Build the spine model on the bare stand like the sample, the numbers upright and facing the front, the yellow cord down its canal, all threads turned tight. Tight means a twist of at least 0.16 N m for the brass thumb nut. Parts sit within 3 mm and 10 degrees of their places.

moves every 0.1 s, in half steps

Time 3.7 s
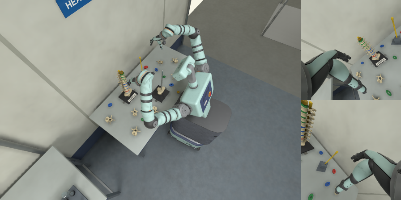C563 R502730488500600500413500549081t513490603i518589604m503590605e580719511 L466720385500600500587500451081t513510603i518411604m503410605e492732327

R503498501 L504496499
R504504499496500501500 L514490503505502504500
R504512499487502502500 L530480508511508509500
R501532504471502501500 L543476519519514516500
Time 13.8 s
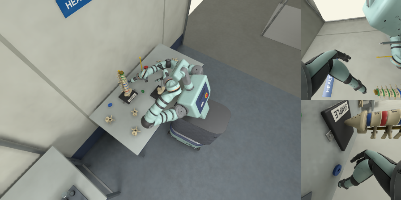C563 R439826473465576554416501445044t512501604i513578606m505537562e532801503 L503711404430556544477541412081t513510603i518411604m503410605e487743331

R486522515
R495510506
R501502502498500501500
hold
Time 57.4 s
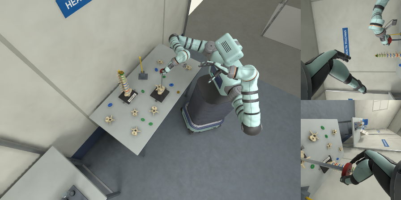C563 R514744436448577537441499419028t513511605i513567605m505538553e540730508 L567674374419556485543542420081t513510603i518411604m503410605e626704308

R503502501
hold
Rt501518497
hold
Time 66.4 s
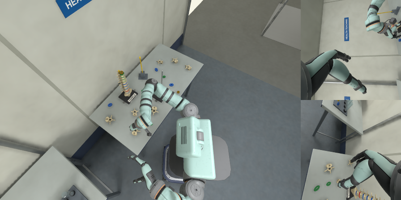C563 R466749320517594528403522486044t513500605i513578605m505536562e493718386 L472674252418556513515542410081t513510603i518411604m503410605e510704173

B531550483
B530547484
B528544486
B526541487
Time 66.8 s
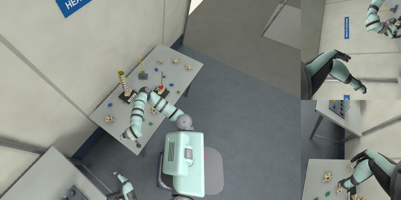C563 R453749306518594527403522490044t513500605i512578605m505536562e483718370 L456674238419556517510542410081t513510603i518411604m503410605e489704157

B523537488
B521533489
B518529490
B516525491
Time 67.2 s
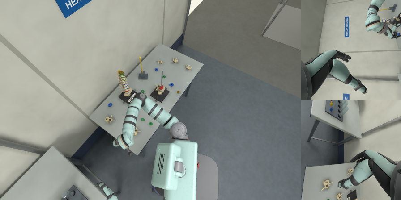C563 R444749297519594527403522494044t513500605i512578605m505536562e476718360 L444674229419556519507542409081t513510603i518411604m503410605e474704146

B513521493
B510517495
R504498502 B508513496
B505508497
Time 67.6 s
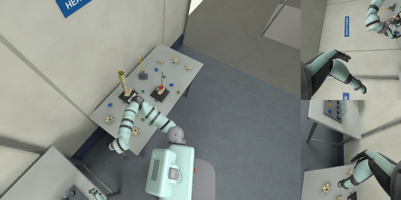C563 R439749292520594526403522495044t513500605i512578605m505536562e471718354 L439674224420556521506542409081t513510603i518411604m503410605e466704140

hold
hold
hold
hold
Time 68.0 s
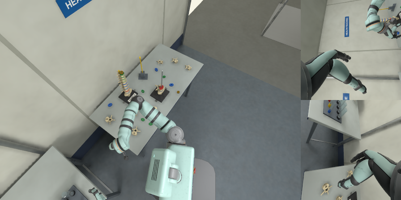C563 R439749293520595526402522495044t513500605i512578605m505536562e471718353 L439673225420556520506542409081t513510603i518411604m503410605e465704140

hold
hold
hold
hold
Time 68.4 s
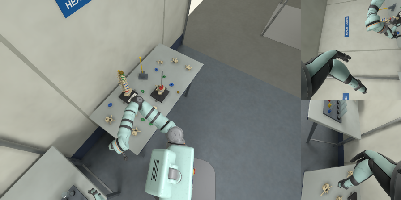C563 R439749292520594526403522495044t513500605i512578605m505536562e471718353 L438674224420556520506542409081t513510603i518411604m503410605e465704139

hold
R496508515494506502500
R486522529486512505500
R476536546480520509500
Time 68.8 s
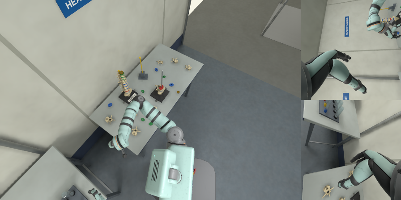C563 R437751295519596520402520498044t513500605i512578605m505536562e472722357 L439674224420556521506542409081t513510603i518411604m503410605e465704139

R469548560475528513500
R460562576470536516500e547602557
R455572587469542519500e559610554
R455576590473546521500e564600543
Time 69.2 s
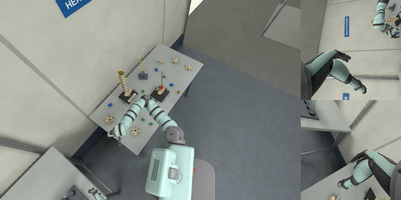C563 R426767313509599492404510525044t513500605i512578605m505536562e482742369 L439674225420556521506542409081t513510603i518411604m503410605e465704139

R454576588477550523500e562588533
R454578585479552522500e552580520
R453578583482552523500
R453578583486554522500
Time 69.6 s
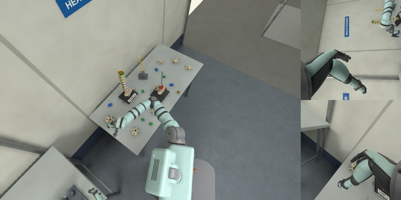C563 R415785331487596477419503559044t513500605i512578605m505536562e495759374 L439674225420556521506542409081t513510603i518411604m503410605e465704140

R455580582489556520500
R454578578494558519500
R455576575495560518500
R455574572497560514500
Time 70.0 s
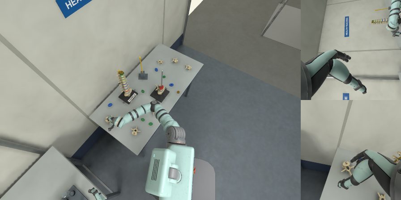C563 R404802349466592482452499588044t513500605i512578605m505536562e497771371 L439674225420556520506542409081t513510603i518411604m503410605e465704140

R456574567498560511500
R457572561498558508500
R461566556501556504500
R466556546499548503500
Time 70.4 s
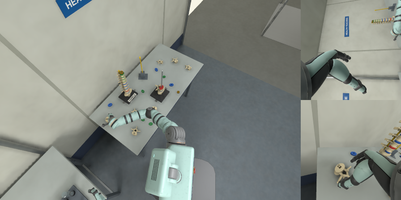C563 R396816362458591496487499599044t513500605i512578605m505536562e489779362 L439674225420556520506542409081t513510603i518411604m503410605e465704140

R472548534498538501500
R480536524500524500500
R486524512500514500500
R494510502
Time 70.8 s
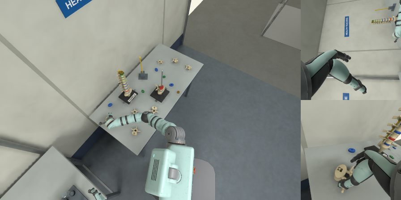C563 R391826368458591503508500600044t513500605i512578605m505536562e482781354 L439674225420556520506542409081t513510603i518411604m503410605e465704140

hold
R502496499
hold
R500498500t500502500i500498500
R494512502t500504500i500496500
R488526504t500504500i500496500
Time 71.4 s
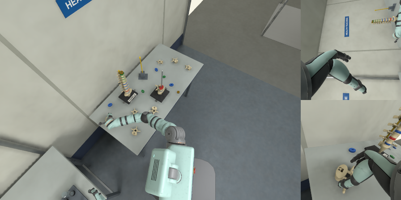C563 R390827368458591504508500600042t513502605i513576605m505536562e481781352 L439674225420556520506542409081t513510603i518411604m503410605e465704140

R486534505t500504500i500496500
R488534508t500504500i500496500
R492526506i500496500
R498514504t500503500i500495500
